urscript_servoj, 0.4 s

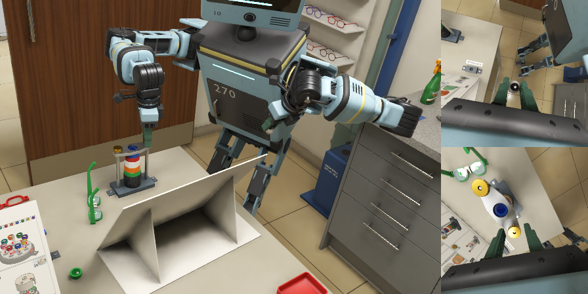R joints 125 16 -91 80 -80 94 -74, 539 -57 167, -1 -1 -100, -67 -74 2, 40. L joints 138 75 -90 128 135 -85 126, 316 236 242, -20 -49 -85, -93 36 1, 23. Torso joints 422. Base. Camera 1400 677 888, -74 -41 -54, -55 83 12
servoj([2.1836, 0.2879, -1.5881, 1.4037, -1.3999, 1.6447, -1.2858]) # right
rq_move(163) # right
servoj([2.4070, 1.3111, -1.5786, 2.2383, 2.3516, -1.4843, 2.1983]) # left
rq_move(202) # left
set_torso([0.422])
set_base([0.000, 0.000, 0.0000])

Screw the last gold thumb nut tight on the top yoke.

servoj([2.1470, 0.2891, -1.5319, 1.4055, -1.4411, 1.6789, -2.2024]) # right
rq_move(223) # left
